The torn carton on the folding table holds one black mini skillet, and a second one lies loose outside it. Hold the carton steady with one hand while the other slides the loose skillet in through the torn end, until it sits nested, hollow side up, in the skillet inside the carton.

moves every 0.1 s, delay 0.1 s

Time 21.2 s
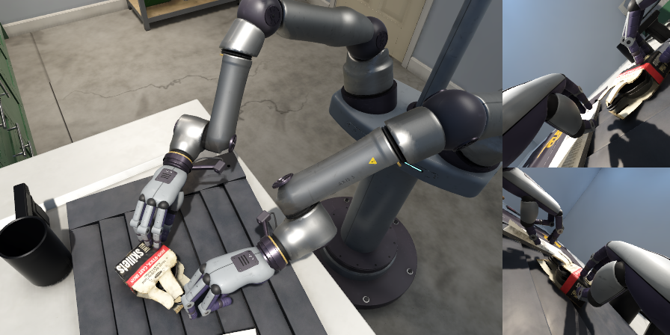C549 R455664346479576438477435428024t516531636i524571638m506572637r487568633 L480660310451577459573562530022t517467637i524430638m506429638r489470588

R521473522t500487500i501513500m500514500r499514500 L529467505t500516500i502484500m500484500
R526470527t500483500i502516500m500516501r498518500 L528467506501500499500t500517500i502483500m500483500
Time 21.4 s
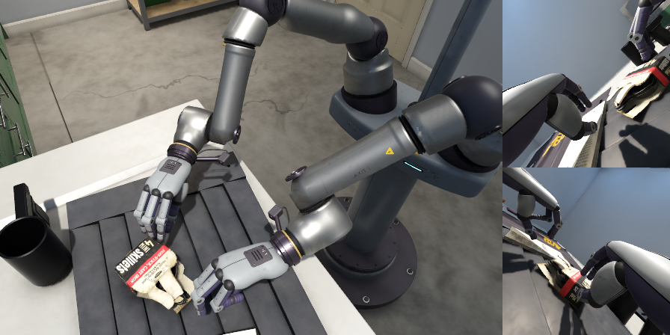C549 R458660350479576438477435428031t516528637i525575638m505575637r486573633 L486654310451577459573562529036t517474637i525422638m505422638r489470588

R527470529t500482500i502517500m500518501r498518500 L526469505t500518500i502483500m500483500
R525474526t500482500i502517500m500518500r498518501 L522474504t500518500i502483500m500483500
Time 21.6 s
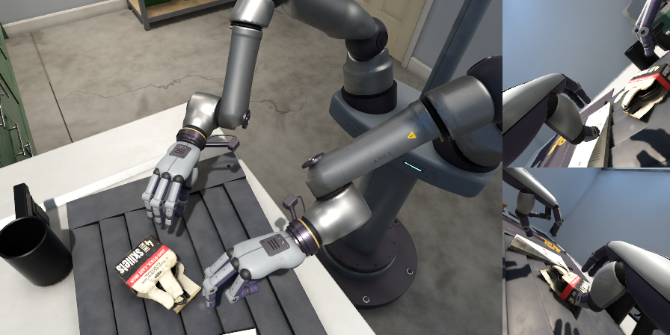C549 R464653356479576438477435428051t516518637i526585638m505586637r485584633 L493646312451577460573562530057t517485637i526411638m506411638r489470588

R519481519t500483500i501515500m500518500r499516500 L516482503t500517500i502483500m500483500
R511488512t501487501i501514501m500518500r499515500 L509489502t500515499i501486499m500484499
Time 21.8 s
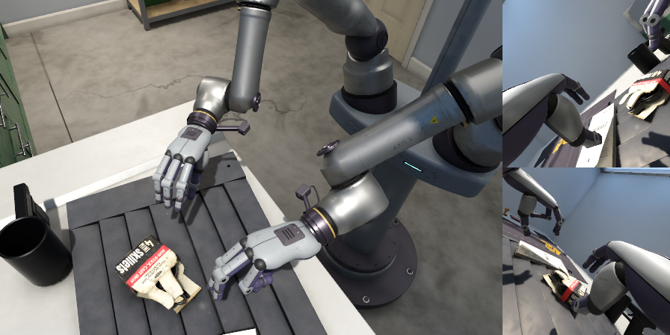C549 R469647362479576438477435428074t516507637i527597638m506598638r484596634 L498641313451577460573562530079t517496637i527400638m506400638r489470588

R505495505t500488499i501510500r499514500 L504496500t500510498i501491499
Rt500492499r499510500 Li500495499
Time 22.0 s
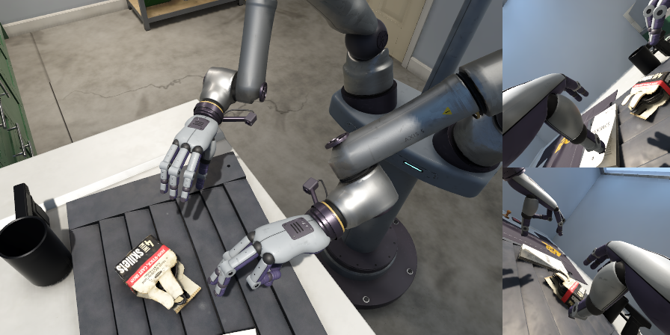C549 R472644365479576438477435428095t516496637i528606639m506609638r483606634 L500638313451578460573561530101t516507637i528389638m505389638r489470588

Rt500495499i501505499 L500501500
R499500500
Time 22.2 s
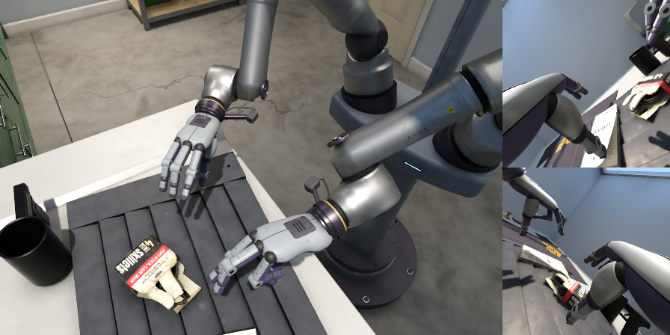C549 R473644365479576438477435428106t517490636i528611638m506615638r483614634 L501638313451578460573561530106t517511636i528385637m505385637r489470588

hold
hold
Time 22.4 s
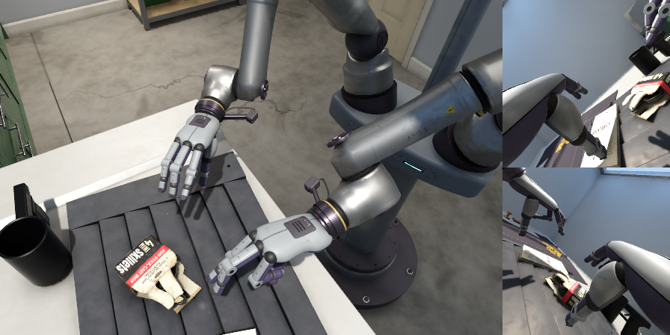C549 R472644365479576438477435428106t517488636i528614638m505615638r482616634 L500638313451578460573561530106t516512636i528385637m506385637r489470588

hold
hold
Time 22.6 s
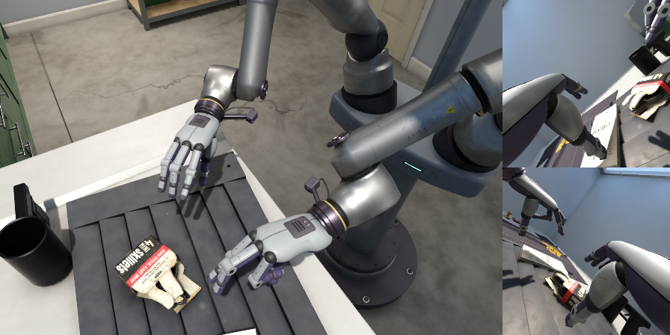C549 R472644365479576438477435428106t517488636i528615637m506615638r482616634 L500638313451578460573561530106t516512636i528385637m505385637r489470588

hold
hold
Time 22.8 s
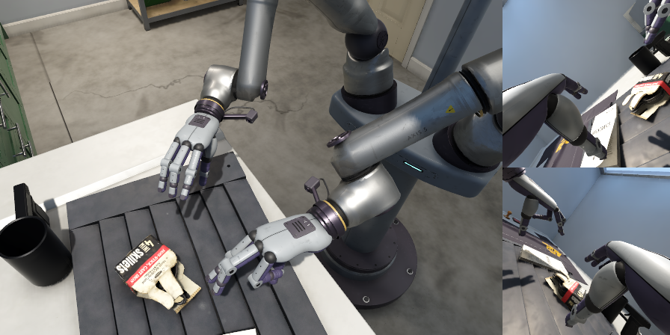C549 R472644365479576438477435428106t517488636i528615637m506615638r482616634 L500638313451578460573561530106t516512636i528385637m505385637r489470588

hold
hold
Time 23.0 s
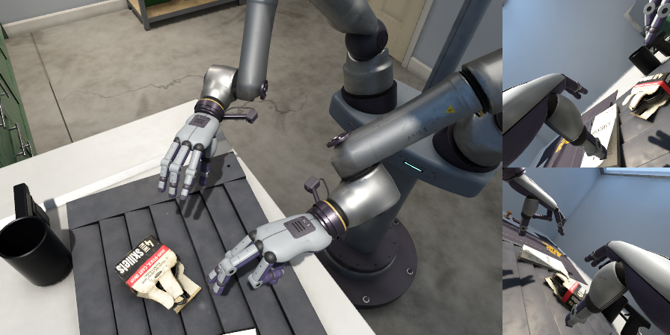C549 R472644365479576438477435428106t517488636i528615637m505615638r482616634 L500638313451578460573561530106t516512636i528385637m506385637r489470588

hold
hold
